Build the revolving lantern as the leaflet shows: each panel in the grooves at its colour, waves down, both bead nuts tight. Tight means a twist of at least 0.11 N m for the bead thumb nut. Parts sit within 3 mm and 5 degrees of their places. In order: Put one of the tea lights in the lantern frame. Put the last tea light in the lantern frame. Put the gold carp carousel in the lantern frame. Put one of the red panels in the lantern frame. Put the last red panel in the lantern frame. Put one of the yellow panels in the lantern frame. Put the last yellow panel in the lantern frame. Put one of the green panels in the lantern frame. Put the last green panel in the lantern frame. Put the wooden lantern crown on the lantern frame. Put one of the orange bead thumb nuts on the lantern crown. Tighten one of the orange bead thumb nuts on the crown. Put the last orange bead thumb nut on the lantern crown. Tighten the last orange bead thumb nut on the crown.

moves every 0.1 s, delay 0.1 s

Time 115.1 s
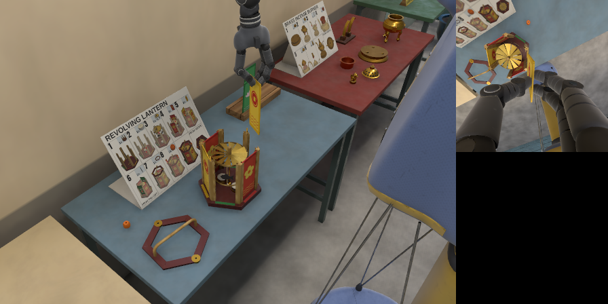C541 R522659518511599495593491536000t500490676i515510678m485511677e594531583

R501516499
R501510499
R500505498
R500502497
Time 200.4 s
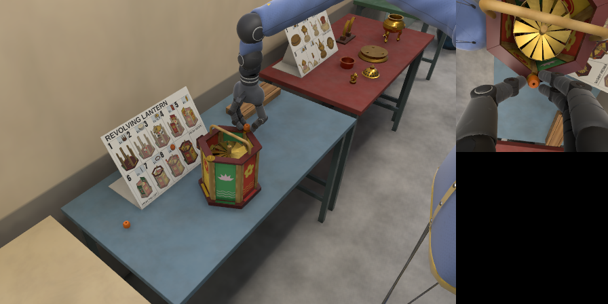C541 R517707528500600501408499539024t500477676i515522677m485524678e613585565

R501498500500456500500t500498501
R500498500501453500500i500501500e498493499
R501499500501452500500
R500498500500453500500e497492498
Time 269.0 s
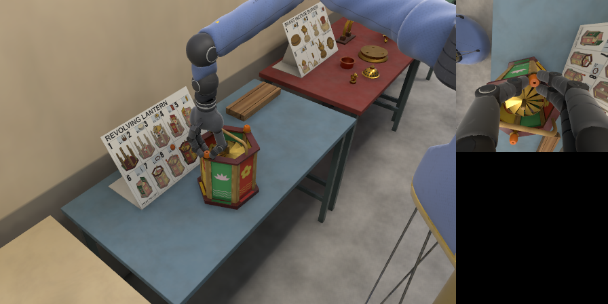C541 R483707490499600501414499551013t500483676i515518678m485519678e565590554

hold
R501498499500500500500
hold
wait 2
R501498499500500500500
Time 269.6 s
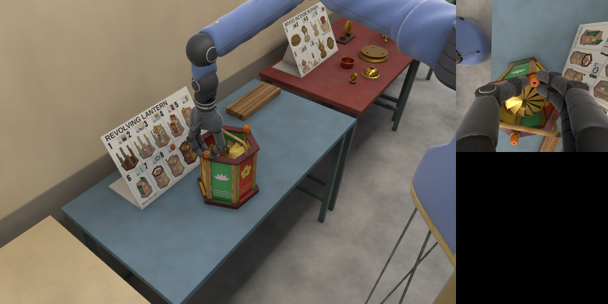C541 R483707490499600501414499551013t500483676i515518678m485519678e565590554

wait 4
R501498499500500500500
hold
hold
hold
Rt500503499i500497499m500496499
Rt500501500i500499500m500499500
Rt500499500i500501500m500501500
Rt500498500i500503500m500503500
Rt500497500
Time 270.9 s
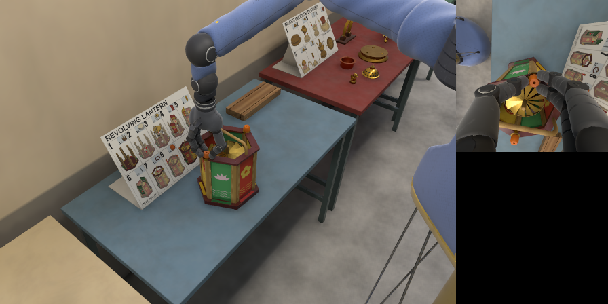C541 R483707490499600500414499551016t500481677i515519678m485521678e565590554

hold
Ri500501500
Rm500499500
R502499499500495500500t500496500i500503500m500501500
R503499500501484500500
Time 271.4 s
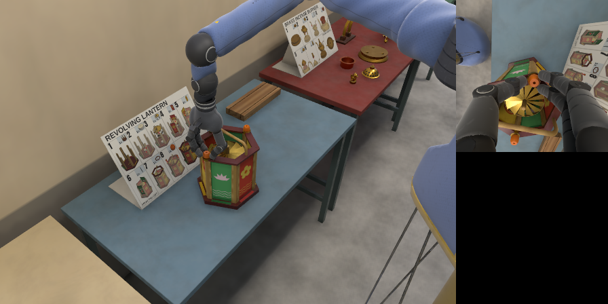C541 R483707490499600500413499549021t500478677i515522678m485522678e565590554

R504498501501473500500m500502500
R503498501500464499500
R502499501500459499500e500499500
R501499501500457500500
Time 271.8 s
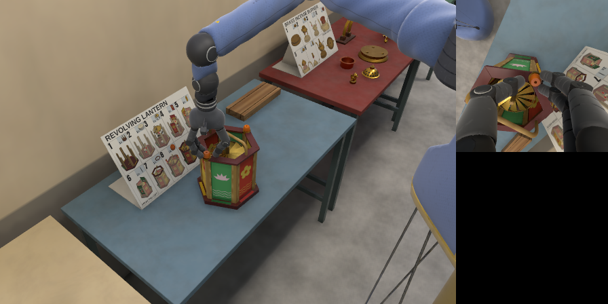C541 R484707491500600501400500499027t500475677i515524678m485524678e565590554

R500498501500457500500e501497501
R501498501501457500500
R500498501501457500500
R500498501500457500500
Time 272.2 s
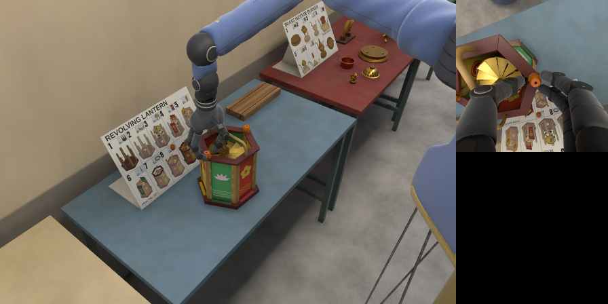C541 R484707492499600501422500437027t500475677i515524678m485524678e565589554

R500498500500457499500e499496500
R500499500500457499500
R498498499500457500500
R499498499501457500500
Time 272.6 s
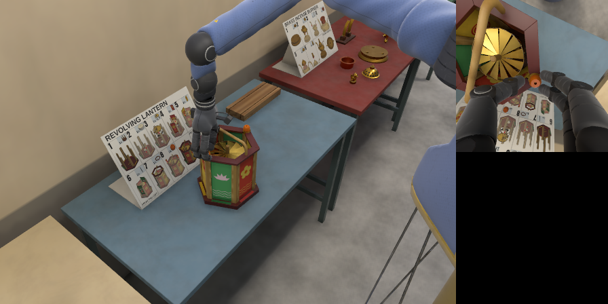C541 R483707493500600500478500403027t500475677i515524678m485524678e565588554

R500498499501457500500e499497500
R500499499500457500500
R499498499500457500500
R499498498500457500500e498496499
